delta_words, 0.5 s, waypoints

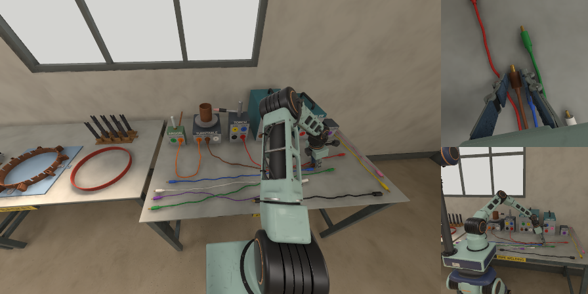R 546 674 520, 42 91 6, 15 0 -99, 29. Base. Head -4 46. Camera 1481, 0 72 70, 100 0 0

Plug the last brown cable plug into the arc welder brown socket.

R left 8 down 1 near 1 tipaway 0 B500500500 E501500
